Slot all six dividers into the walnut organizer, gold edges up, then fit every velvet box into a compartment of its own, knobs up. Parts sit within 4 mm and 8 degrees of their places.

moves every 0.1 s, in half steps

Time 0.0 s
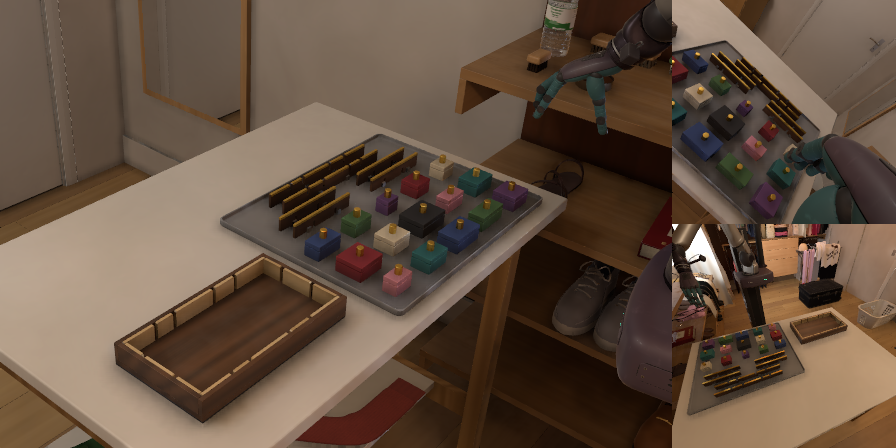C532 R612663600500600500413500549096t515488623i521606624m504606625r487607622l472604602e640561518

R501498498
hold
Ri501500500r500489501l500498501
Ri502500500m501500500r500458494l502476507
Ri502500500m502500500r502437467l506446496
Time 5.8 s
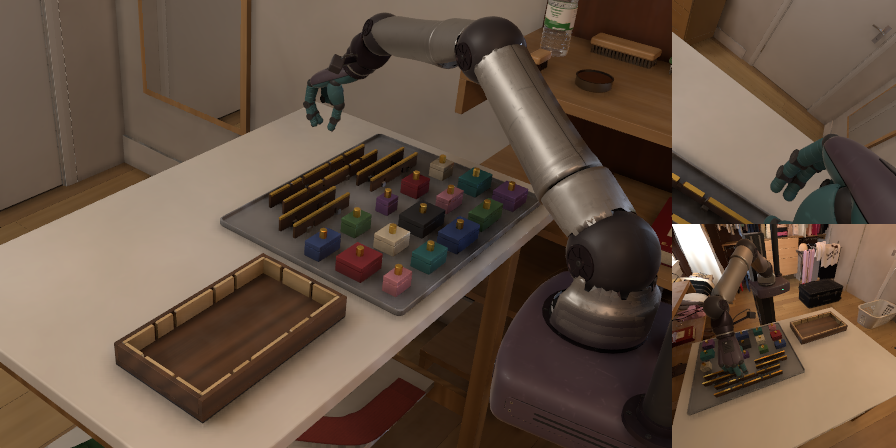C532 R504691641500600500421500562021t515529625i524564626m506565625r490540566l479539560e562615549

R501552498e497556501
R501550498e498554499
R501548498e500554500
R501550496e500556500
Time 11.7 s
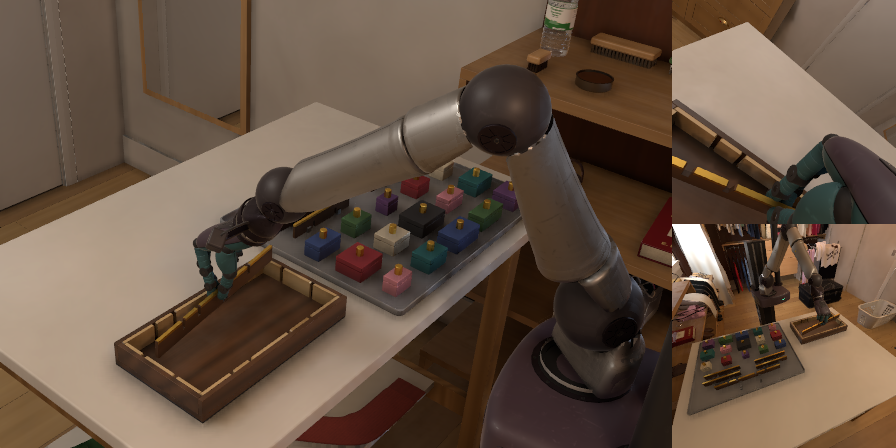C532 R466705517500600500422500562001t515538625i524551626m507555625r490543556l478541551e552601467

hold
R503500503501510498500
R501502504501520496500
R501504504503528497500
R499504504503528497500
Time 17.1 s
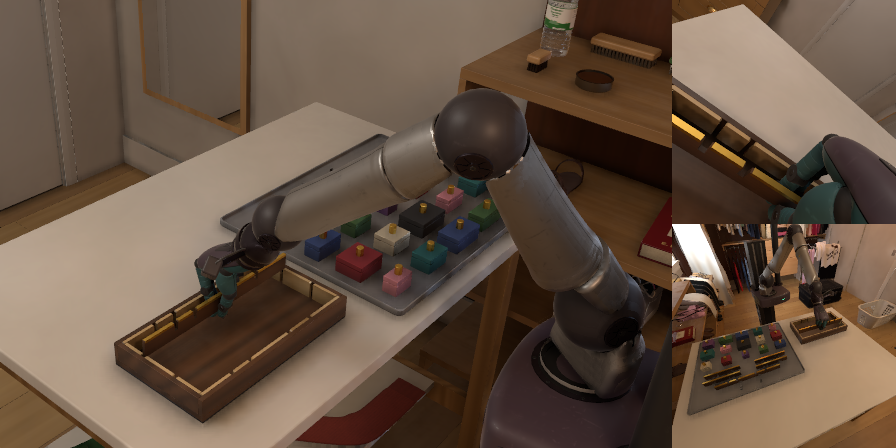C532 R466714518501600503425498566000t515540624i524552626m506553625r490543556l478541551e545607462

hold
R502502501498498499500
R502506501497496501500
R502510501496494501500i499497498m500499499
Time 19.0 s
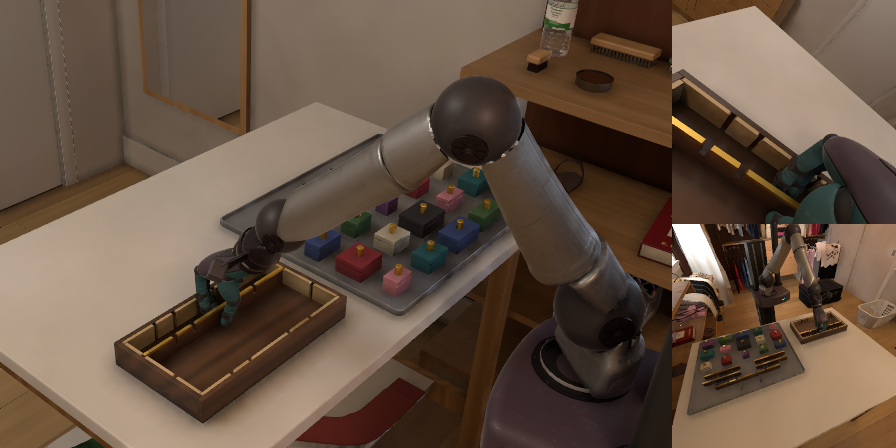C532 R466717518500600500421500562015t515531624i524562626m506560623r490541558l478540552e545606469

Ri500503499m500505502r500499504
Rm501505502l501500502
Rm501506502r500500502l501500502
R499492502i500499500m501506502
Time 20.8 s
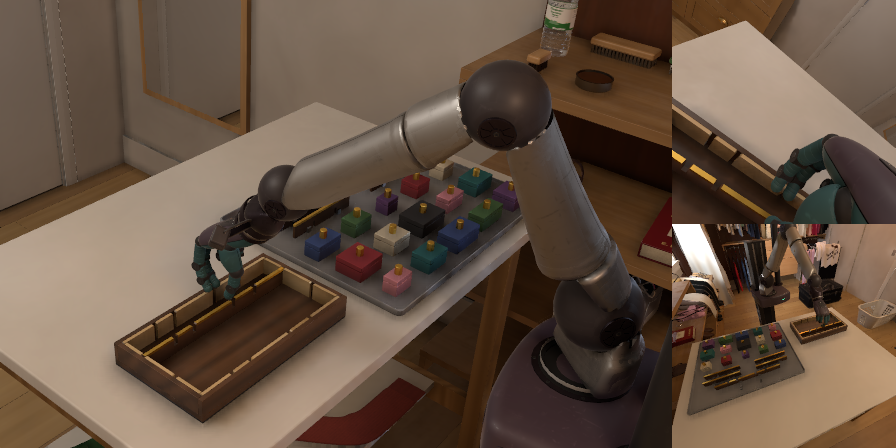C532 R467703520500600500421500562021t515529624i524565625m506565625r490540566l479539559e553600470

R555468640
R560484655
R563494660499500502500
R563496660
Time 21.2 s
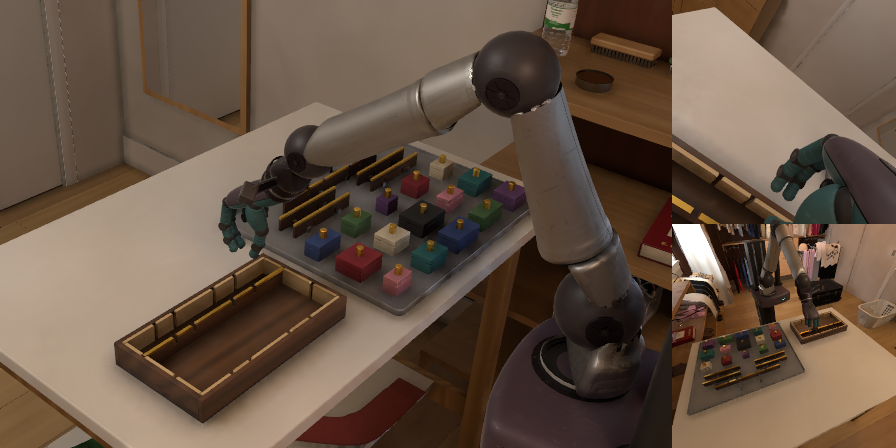C532 R475700543501600500421501562021t515529624i524565625m506565625r490540566l479539559e557597486

R564496662
R564498662
R564498662
R565498660e522526601
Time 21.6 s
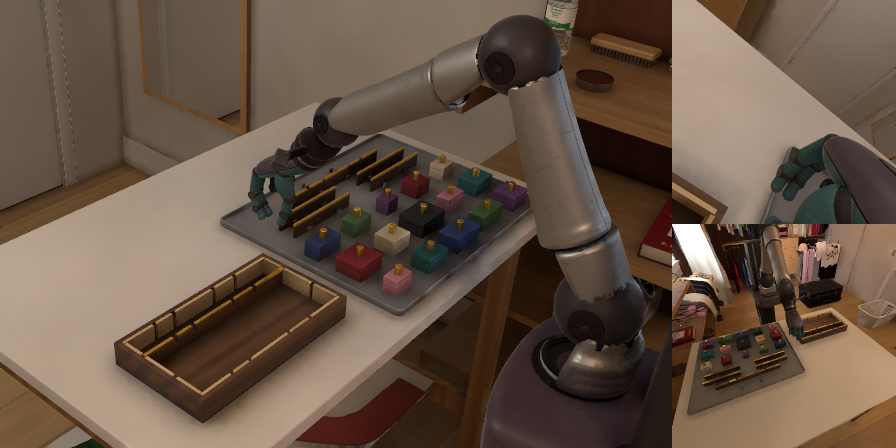C532 R485699569500600500421500562021t515529624i524565625m506565625r490540566l479539559e562599503

R565498660
R563498660
R563500660
R563498660
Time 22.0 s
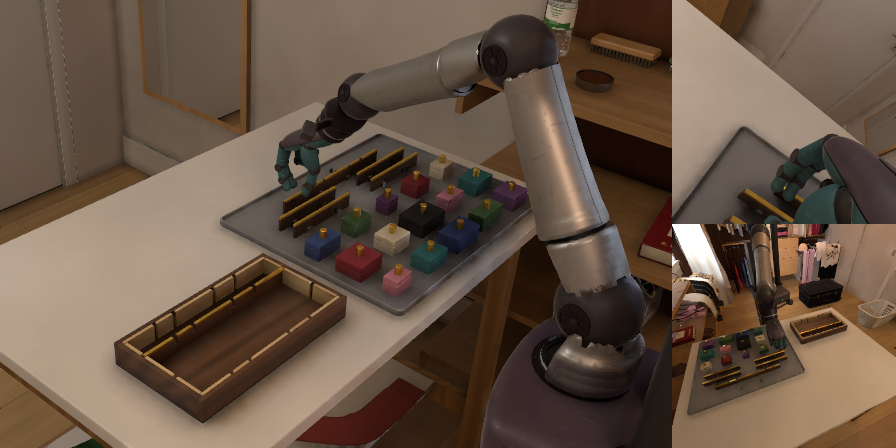C532 R494699594500600499421500562021t515529624i524565625m506565625r490540566l479539559e565604519

R563500660
R563502660
R562514655
R559532646
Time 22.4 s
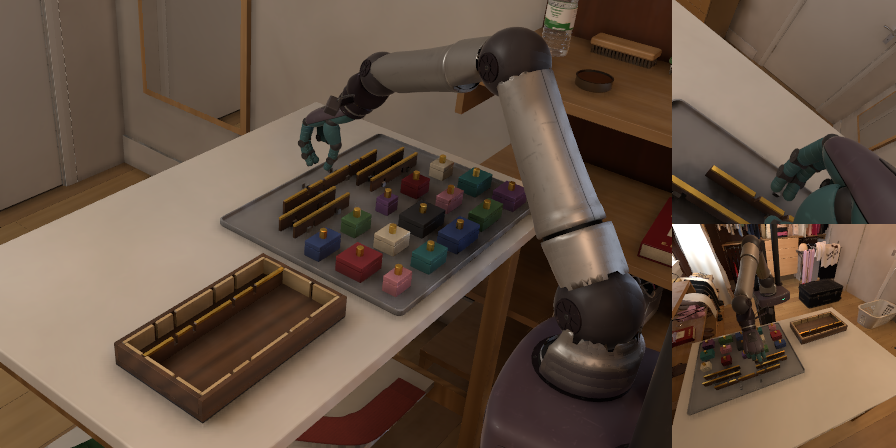C532 R504700620500600499421501562021t515529624i524565625m506565625r490540566l479539559e568614535

R545554613
R531566574
R515552535
R508528513502500501500
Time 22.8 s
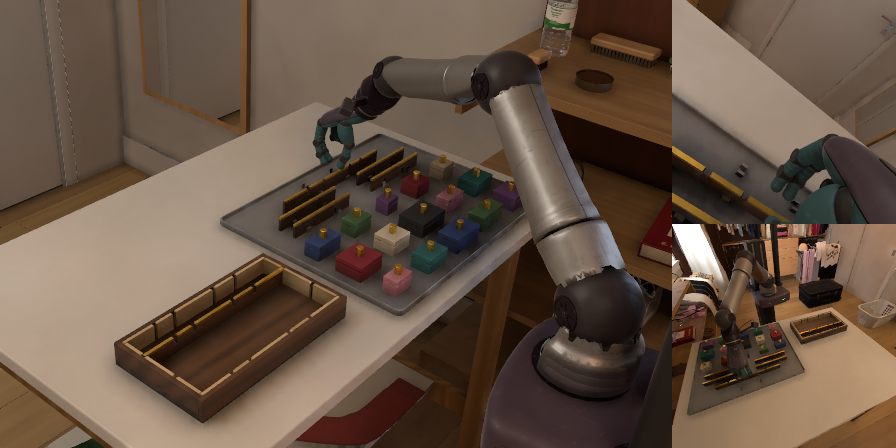C532 R510709635500600499421501562021t515529624i524565625m506565625r490540566l479539559e569627546

hold
hold
R501500498
hold
hold
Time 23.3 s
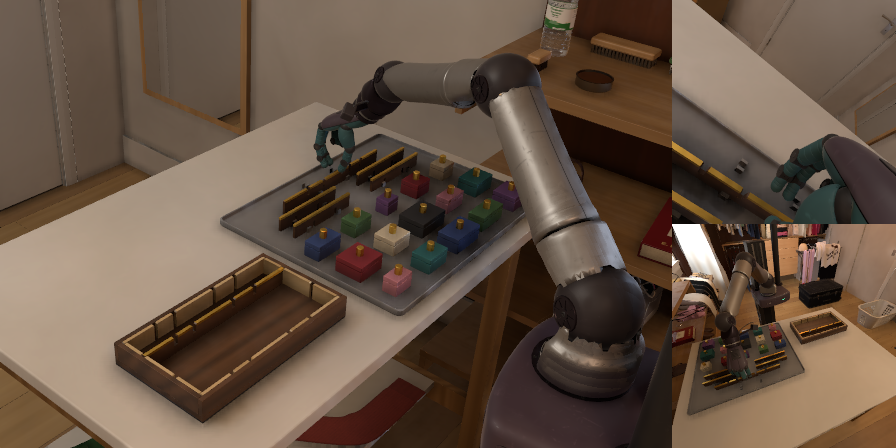C532 R510710636500600500421500562021t515529624i524565625m506565625r490540566l479539559e570627547

hold
R499498496
hold
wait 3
R499512497t500504500i500496500m500495500
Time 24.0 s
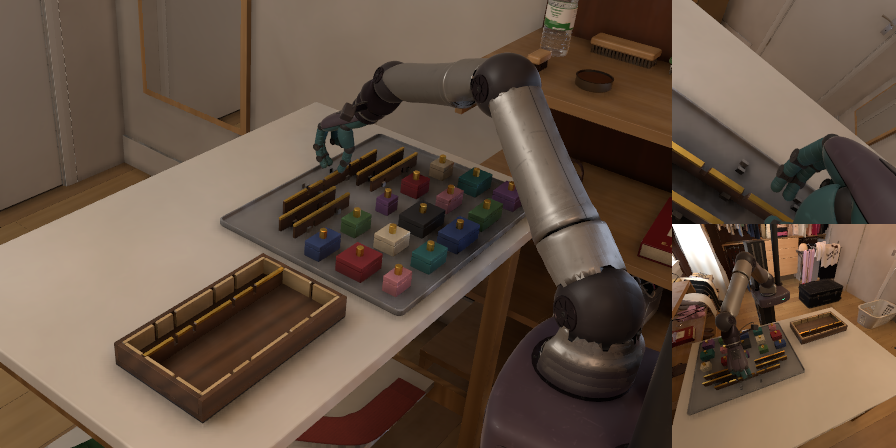C532 R510710636500600500421500562021t515529624i524565625m506565626r490540566l479539559e569627547

R499526497500498500500
R499534497t500504500i500496500m500494500
R501532498t500504500i500495500m500494500
R501520498t500504500m500494500
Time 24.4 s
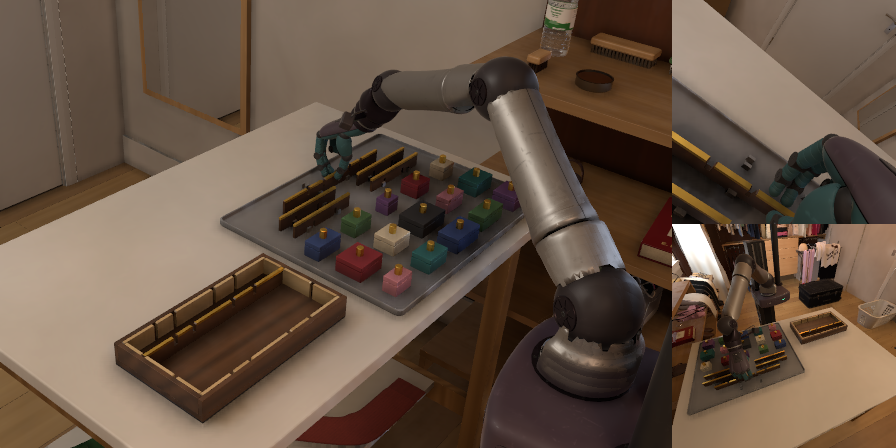C532 R510715636500600499421500561008t515534624i524559625m506557626r490540566l479539559e569629548

Rt500504500i500495500m500494499
R501504498502500501500t500504500i500495500m500494499
Rt500499500i500495500m500499500
Rt500501500i500496500m500499500
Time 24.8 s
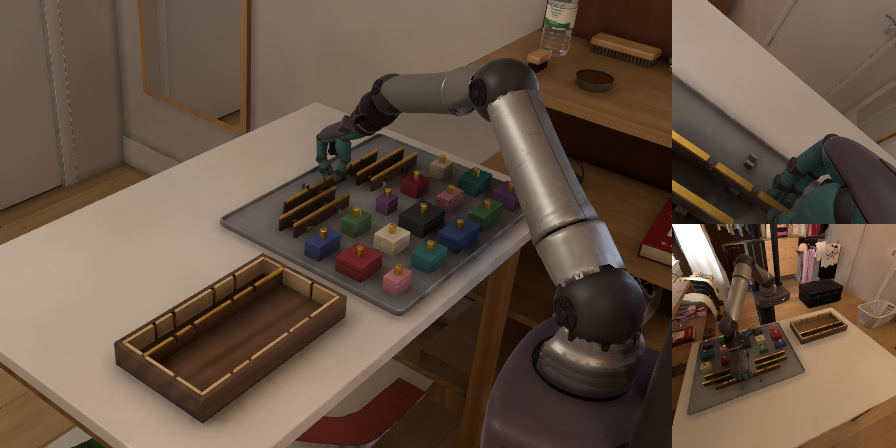C532 R510716636500600500421500561003t515535625i524554626m507554626r490540566l479539559e569630548

Rt501506498i499499499m499497498r500500499
Rt501511497i499498499m499495498r500500497l500500497
R503492499l501500497
R503464499i499497498m500495498r500500497
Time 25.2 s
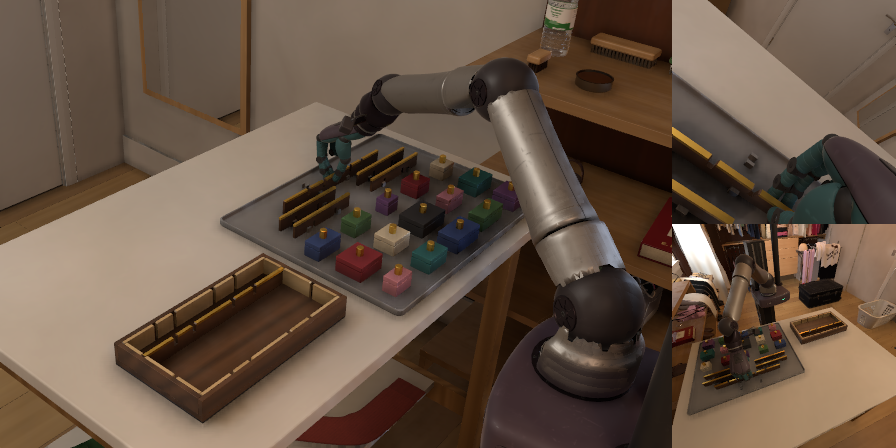C532 R510716636500600500421500561001t515538624i524554626m506554626r490540563l479539557e570630548

R500432494i499496498r500500497l501501498
R495396473500492500500m500494497l501501498
R488380445500480500500r500500497l500500498
R479400410500456500500r500500497l500500498
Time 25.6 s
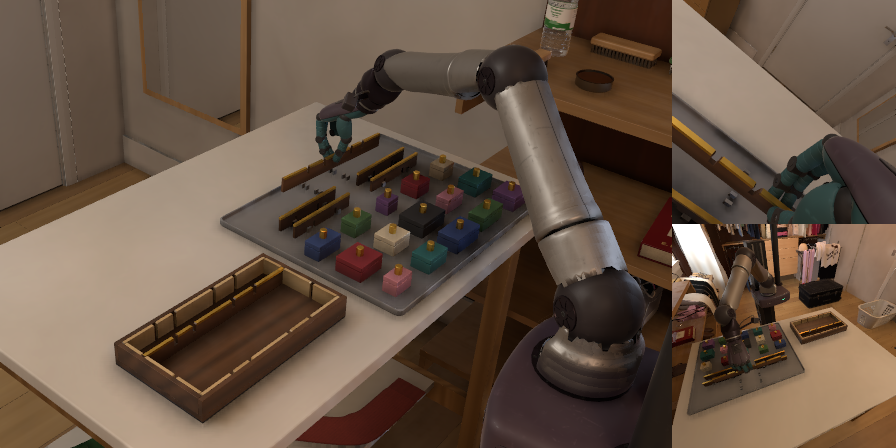C532 R509701631500600500417499556001t515538624i524554625m507553626r490540560l479540554e571623544

R474432387500434500500e530450468
R471466376500418500500r500501498l500501498
R470484375500410500500
R470494375500406500500
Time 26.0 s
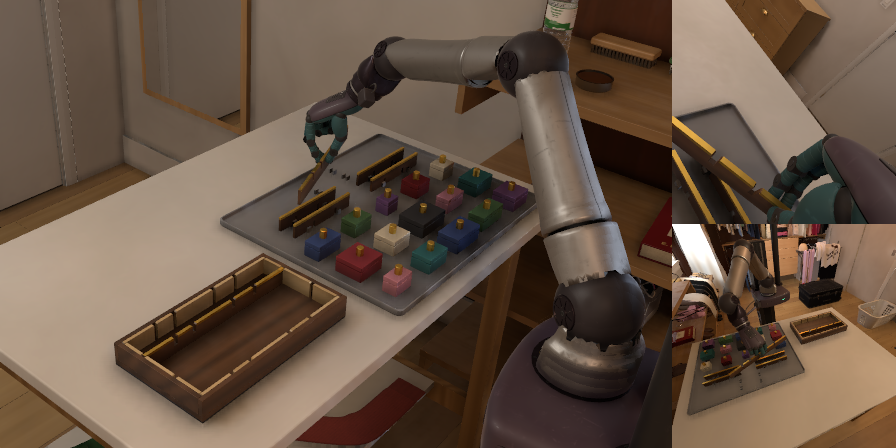C532 R504695612500600501401500517001t515538624i524554625m507553626r490541558l479541552e576616540

R471498377500406500500r499501499l500501499
R471500377498406499500
R473500378498406499500
R473500378498406499500t500508498r500501499
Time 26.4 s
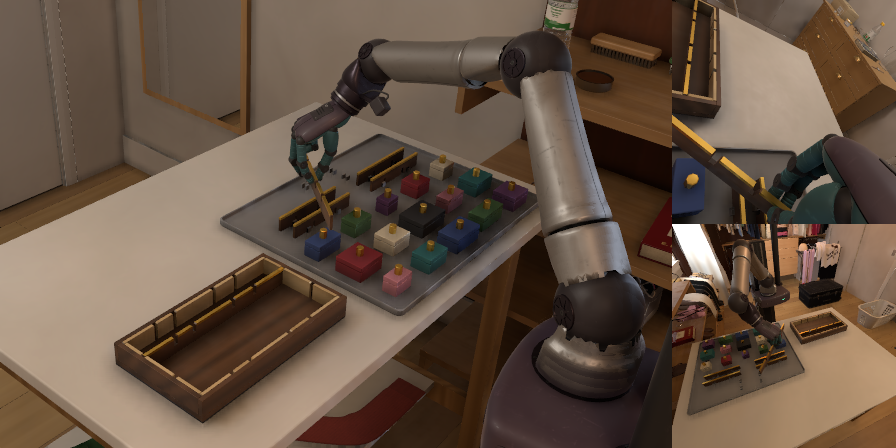C532 R499695593500600501406500466001t515538624i524554625m507553626r490542557l478542551e577616540

R473500378497406501500
R471498376497406501500
R471500376500404500500
R471498377500404500500
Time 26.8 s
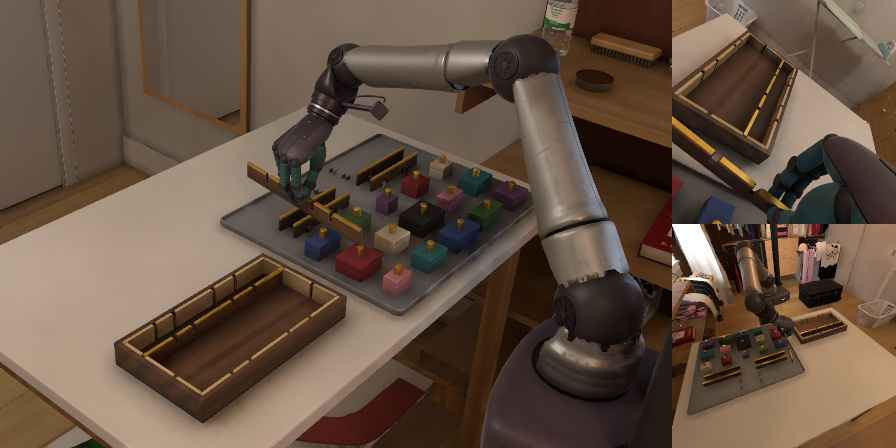C532 R495695574500600501435500424001t515538625i524554625m507553626r490542556l478542551e573618540

R471500377500406500500
R471500377498406499500
R471500377498406499500
R471498377498406499500
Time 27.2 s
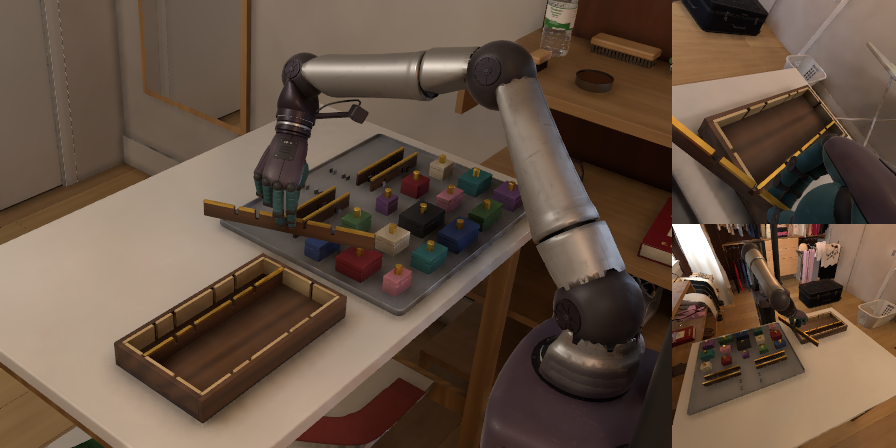C532 R490695555499600500482500402001t515538625i524554625m507553626r490542556l478542551e565620538

R471498377500406500500
R473498378501408498500
R473500378501408498500
R473498378501408498500
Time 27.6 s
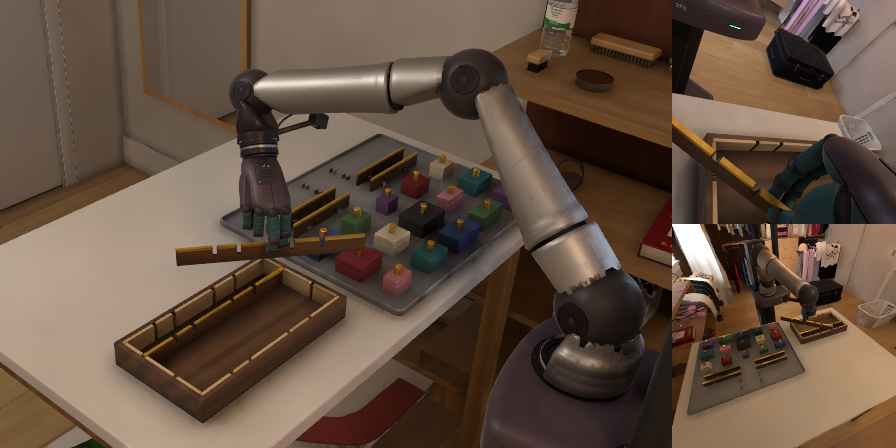C532 R485695535499600501532501405001t515538625i524554625m507553626r490542556l478542551e555622533

R471500377500408500500
R471512371500412500500
R470526369500422500500
R477546390500444500500
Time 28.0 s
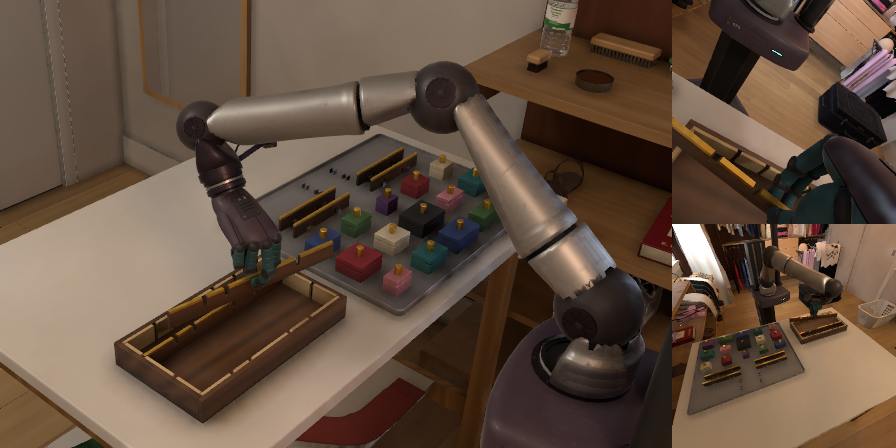C532 R480698515499600500572501431001t515538625i524554625m507553626r490542556l478542551e544624525

R485558423500466500500
R493548459
R498528482
hold
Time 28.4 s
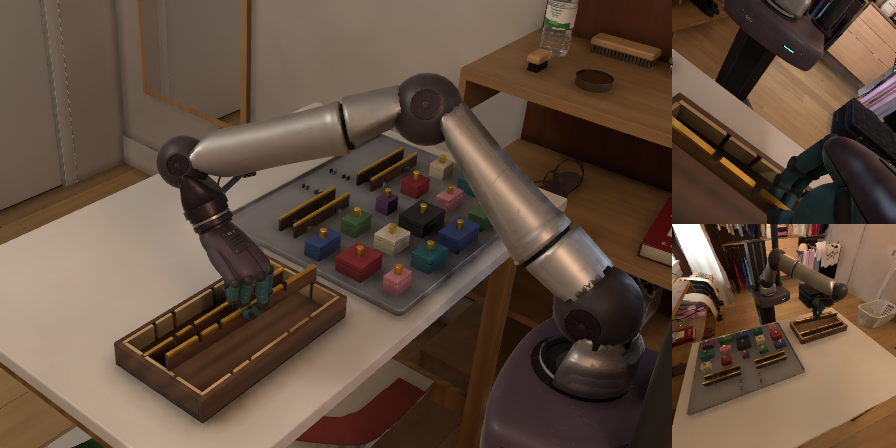C532 R478705508499600500579501438001t515538625i524554625m507553626r490542556l478542551e538627522

hold
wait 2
Rt499508497i500497499m499494497r500501499
R504498501
R505498504
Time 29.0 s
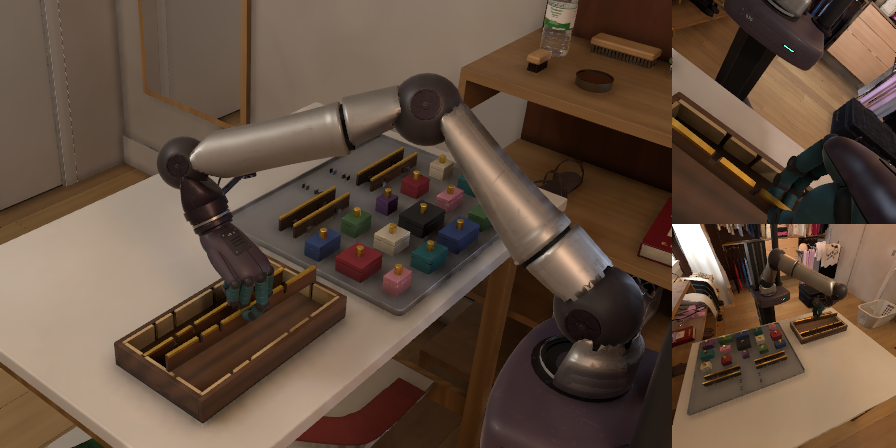C532 R478705508499600500579501438001t515538624i524554625m506553626r490543556l478542551e538627522

hold
hold
hold
hold
R506504502498494499500
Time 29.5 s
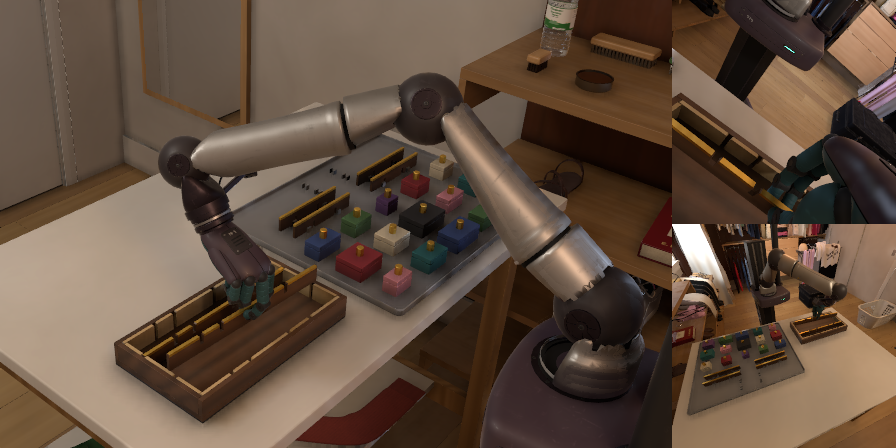C532 R478705508499600500579501438001t515538624i524554625m506553626r490543556l478542551e538627522

R508508503497490501500
R508508503497490501500
hold
hold
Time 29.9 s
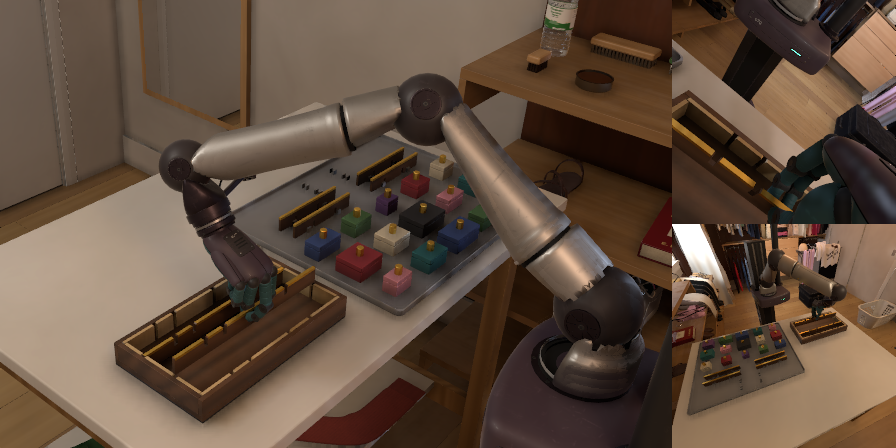C532 R479706508499600499582500442001t515538624i524554625m506553626r490543556l478542551e538627522

R504498501500498500500
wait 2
R503500499
R503502499501498498500
R503506499
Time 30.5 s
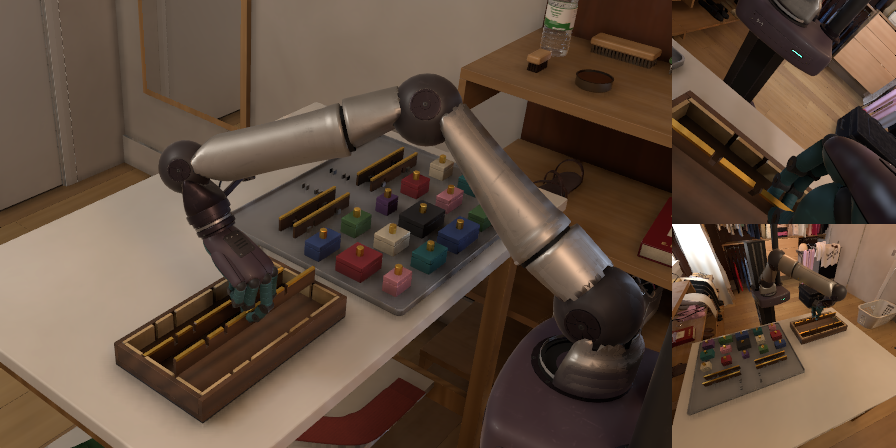C532 R479706508500600499582500443001t515538624i524554625m506553626r490543556l478542551e538627522

R503508499
R502512501
R502512501
R502510501
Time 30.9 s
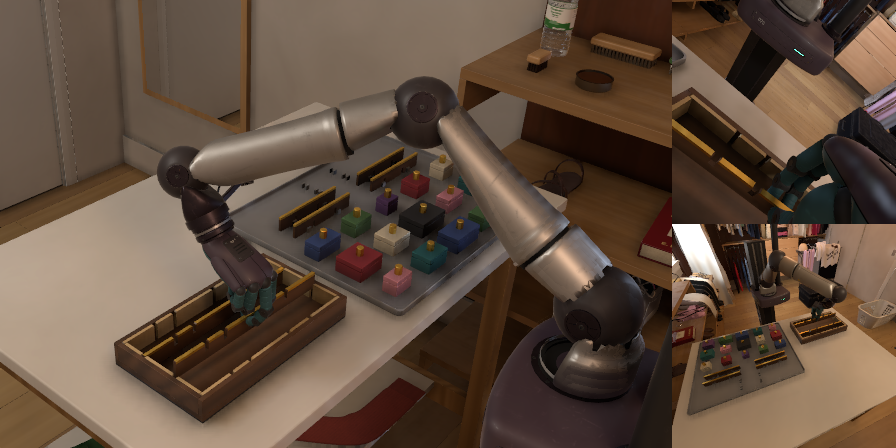C532 R479708508500600499582499443001t515538624i524554625m506553625r490543556l478542551e537628522

hold
hold
hold
R502504501503500499500
R502508501
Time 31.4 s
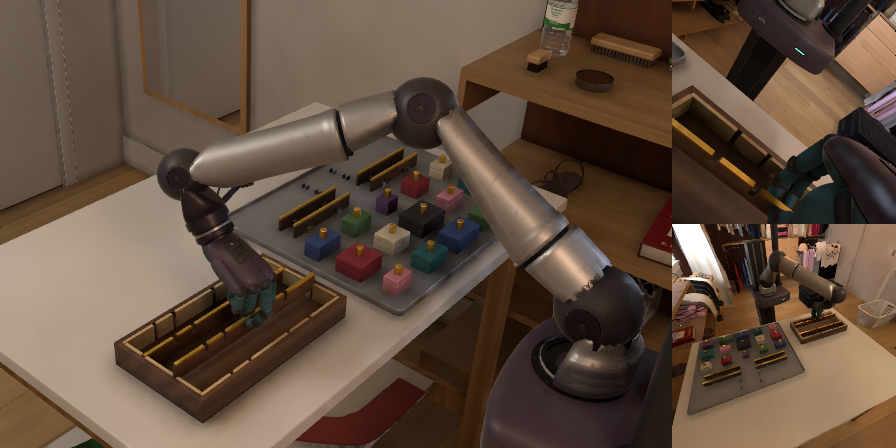C532 R479709508500600500582500443001t515538624i524554625m506553625r490543556l478542551e537629522

R502518501503500497500
R503524499
R503528499
R503528499
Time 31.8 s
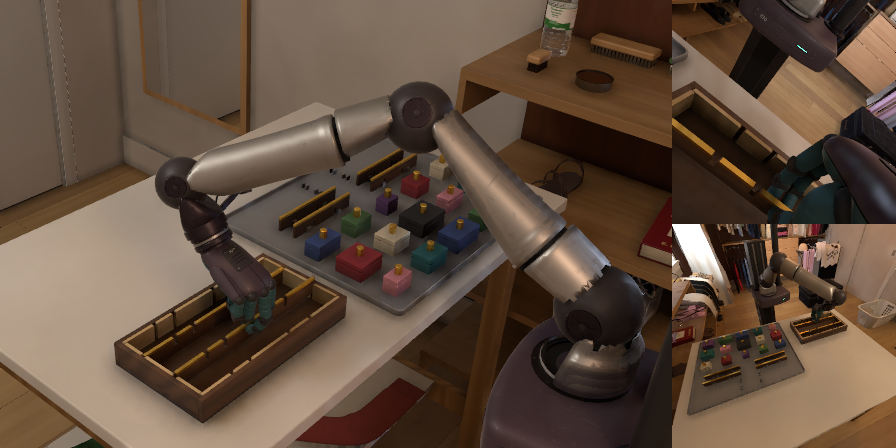C532 R479713508502600501582499443001t515537624i524554625m506553625r490543556l478542551e535630522

hold
R504510501t501508498i499497499
hold
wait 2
R502502501t501507498m500496498
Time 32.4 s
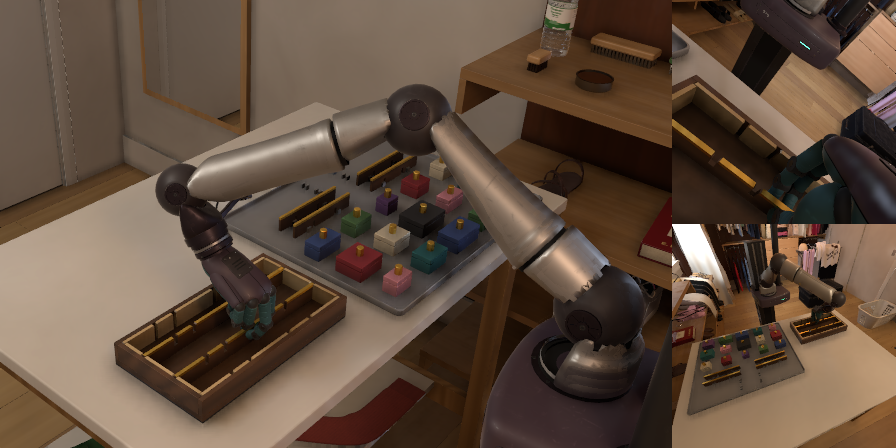C532 R479715508502600501582499443001t515537625i524554625m506552625r490543556l478542551e535631522

R502494501t500502500i500499500m500499500
R503466503500504500500t500499500i500501500m500501500
R505434510500512500500t500497500i500503500m500503500
R509416535500532500500t500495500i500505500m500505500
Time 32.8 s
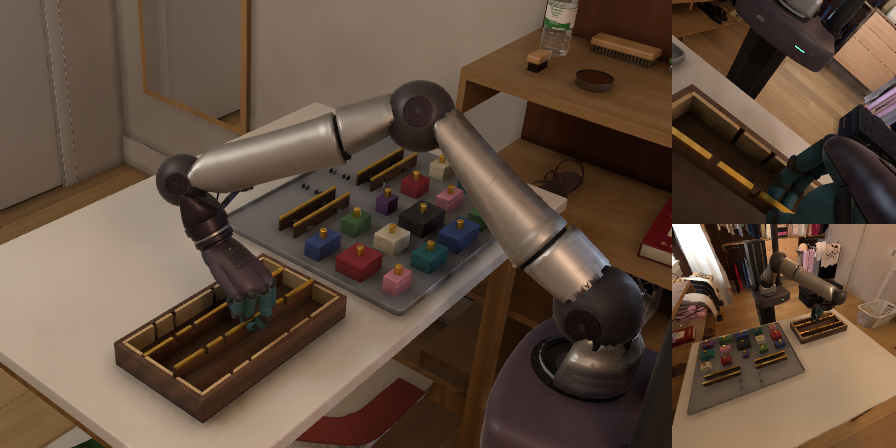C532 R479709509502600501580499441006t515535625i524556625m506555625r490543556l478542551e536630522

R515420560500556500500t500492499i500509500m500512500r500498504l501498502
R518444582500574500500t500495499i500508500m500509500l501497503
R519466591500584500500r500498507l500499504
R519482591500586500500r500500504l500499503
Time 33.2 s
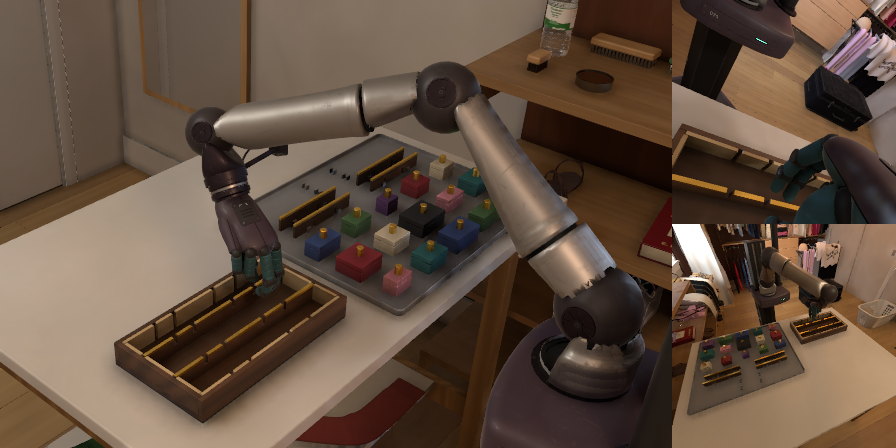C532 R482700521502600501552499414020t515529624i524564625m506564625r490541562l478540555e545624527

R521492592500588500500r500500502
R521496592500588500500r500500502l500500502
R521498592500588500500l500500502
R519498591500588500500r500500502
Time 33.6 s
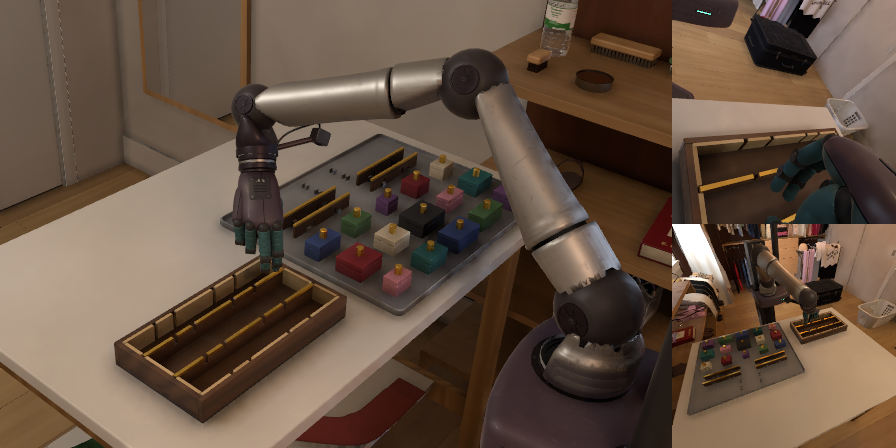C532 R485700536503600499506499400021t515529624i524565625m506564625r490541564l478539557e555621533

R519498591499588502500r500500502l501500502
R519498591499588502500
R521500592502586501500l500500502
R521498590502586501500l500500501
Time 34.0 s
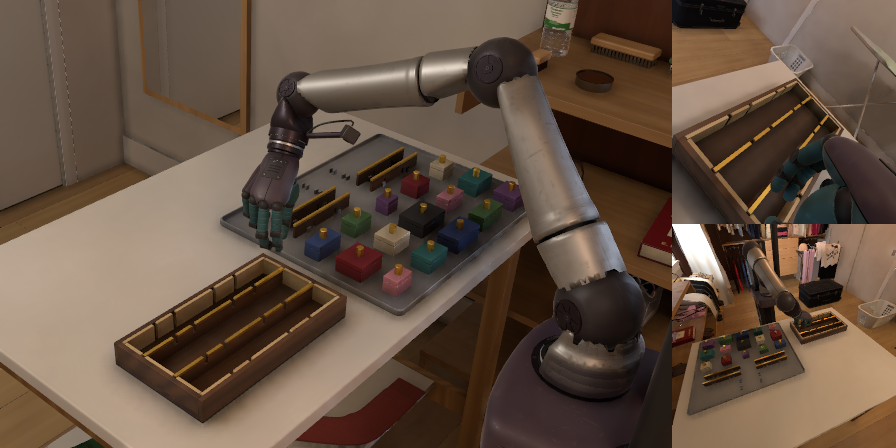C532 R487700550502600498459500409021t515529624i524565625m506564625r490541566l479539559e565618536

R521500590502586501500e544472494
R520498589502588501500
R519498591502588501500
R520498589502588501500
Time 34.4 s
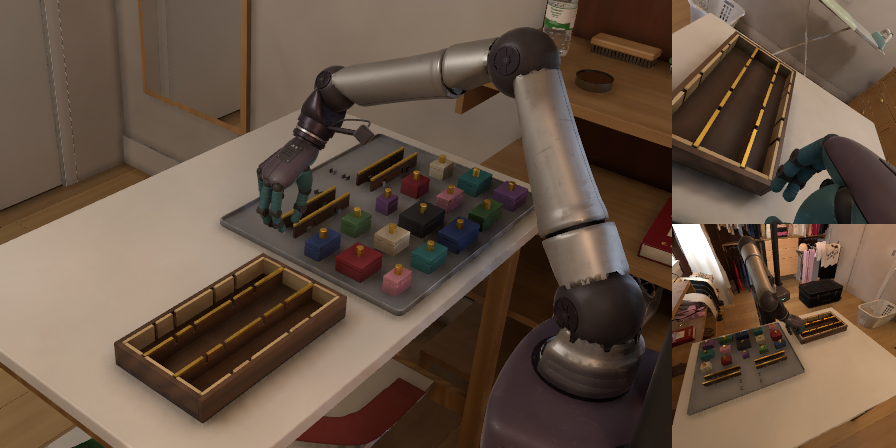C532 R490700565502600498421500439021t515529624i524565625m506564625r490541566l479539560e571614535

R521498590502588501500
R520498589502588501500
R520498589502588501500
R520498589502586501500
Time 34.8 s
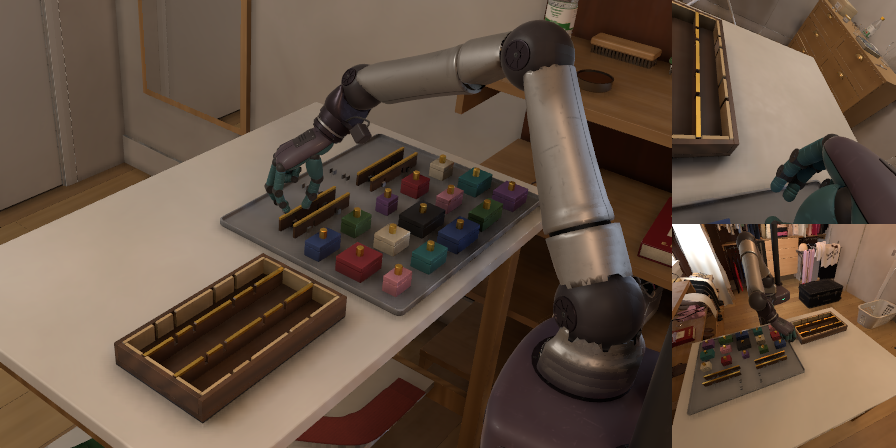C532 R493700579501600498401500483021t515529624i524565625m506564625r490541566l479539560e575610533

R520498589502586501500
R520500589502586501500
R520504589502588501500
R520516594504586499500
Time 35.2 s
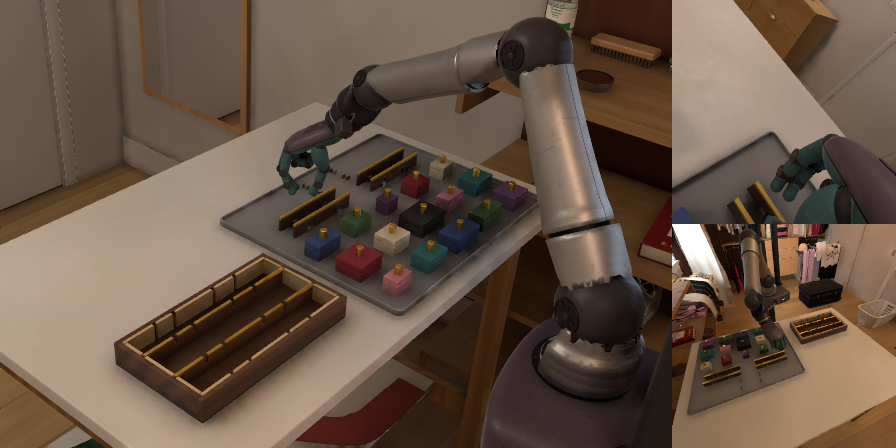C532 R496701594500600498405501531021t515529624i524565625m506564625r490541566l479539560e573608529

R518532593504582499500
R515552577504562499500
R511562555502540501500
R507550530
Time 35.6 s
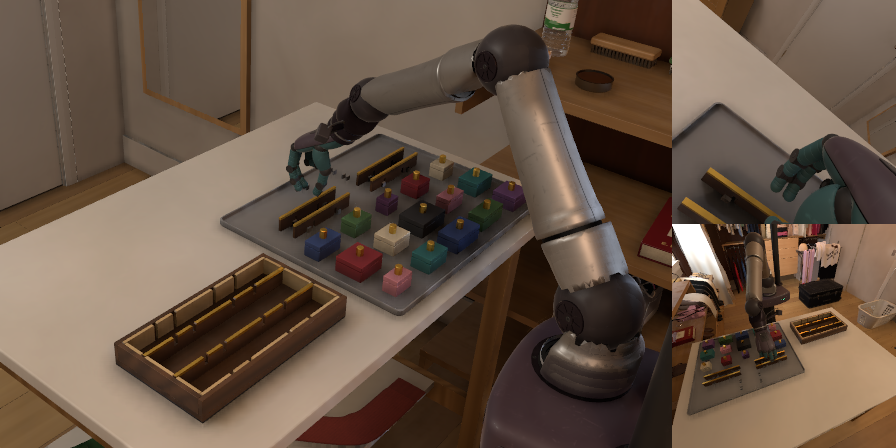C532 R498708606499600499420500560021t515529624i524565625m506564625r490541566l479539560e566611529

R504530512
hold
hold
hold
hold
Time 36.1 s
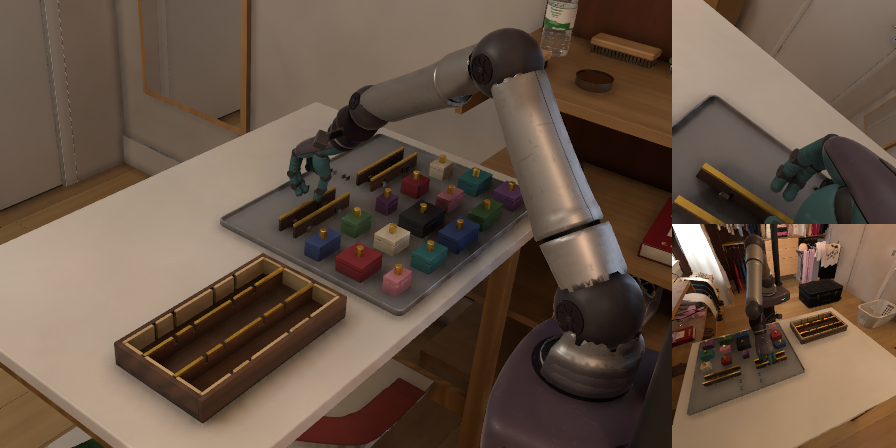C532 R498711607499600499421500562021t515529624i524565625m506564625r490541566l479539560e565613531

hold
hold
R499498496
hold
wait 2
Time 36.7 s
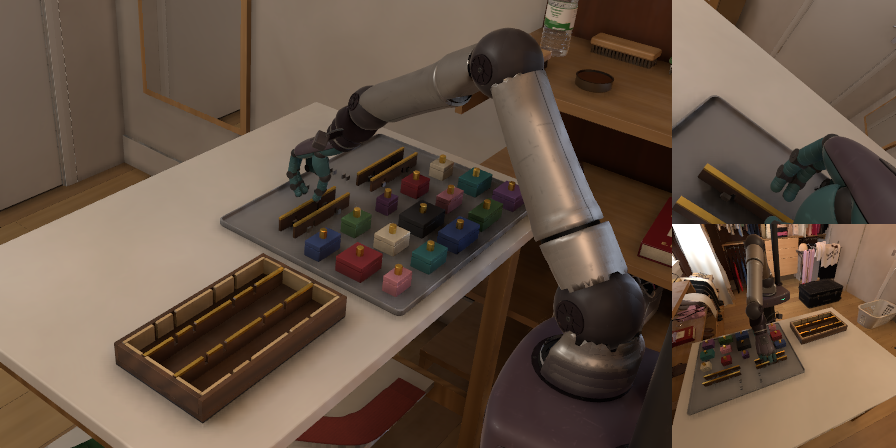C532 R498711607500600499421500561021t515529624i524565625m506564625r490541566l479539560e564613530

hold
R503512499501500498500t500504500i500496500m500495500
R502524501
R503532499501502498500i500496500m500495500
R500530500t500503500i500495500m500495500
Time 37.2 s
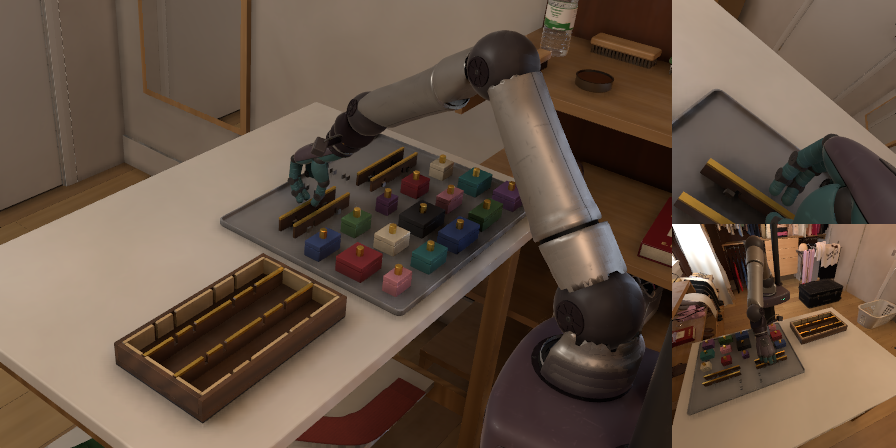C532 R498715607500600500421501562012t515532624i524560625m506559625r490541566l479539560e564614531

R503520499m500495500
R501512498t500503500i500495500m500495500
Rt500503501i500495500m500495500
Rt500503501i500495500m500495500
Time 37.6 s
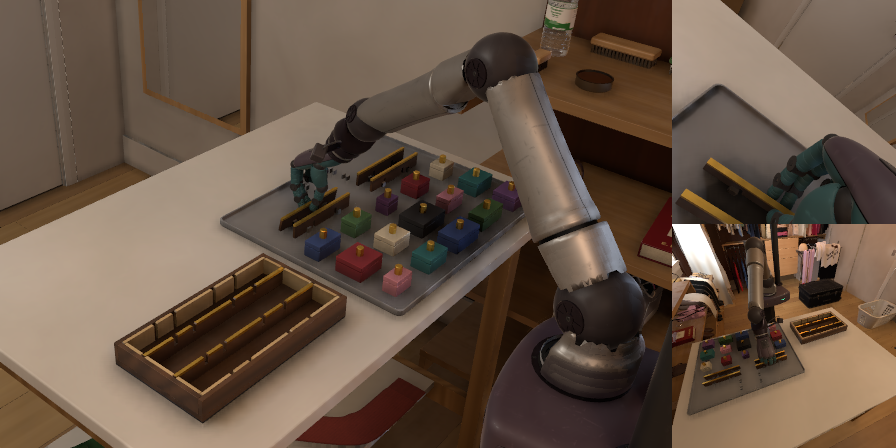C532 R498717607501600500422501562004t515535625i524554626m506553626r490541566l479539560e563615532

Rt500501500m500499500
Rt501504498i499499499m500498498l500500499
Rt501509496i499498498m500496497r500500497l500500497
R503494499t501509497l501500497
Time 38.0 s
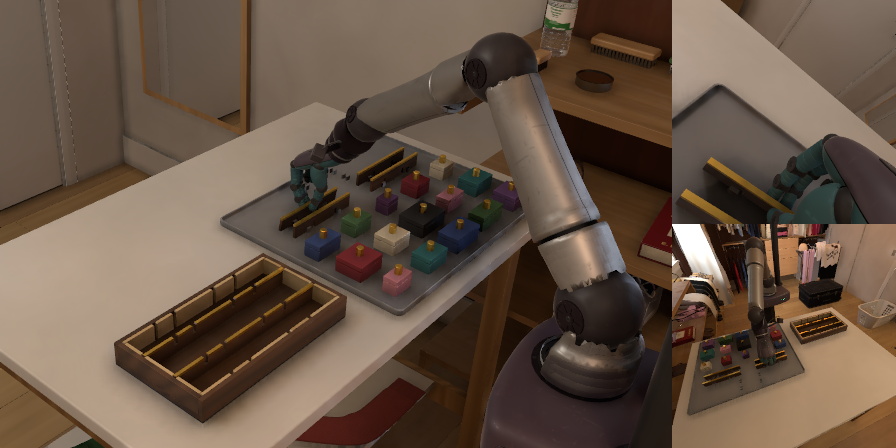C532 R498717607501600500422501562002t515537624i524554625m507553625r490541564l478539558e563615532

R503468499i499496499m499495498r500500497
R501438496r500500497l501501498
R495402479502504501500l501501498
R488384456502510501500r500500497l500500498
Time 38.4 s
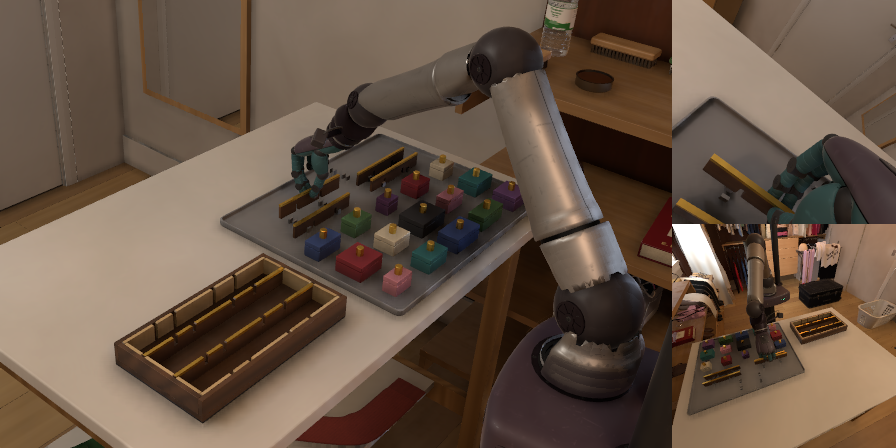C532 R498707606500600500422500563001t515537624i524553625m506553625r490541561l479540555e564612529

R473400419500526500500r500500497l500500498
R465428388500542500500
R458462367498556499500m500496498r500501497l500501498e445460349
R456480360500562500500e445472349
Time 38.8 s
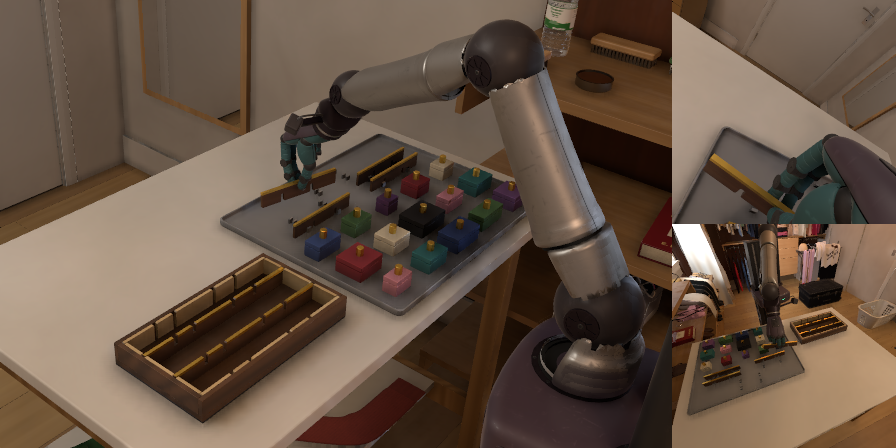C532 R492696589500600500438501578001t515537624i524553625m506553625r490541558l479540552e558603509

R457490356500566500500e449486355
R455496355502568501500t500507498r499501499l500501499e447500354
R455496351503570499500e445514354
R454498348503572499500e445528356
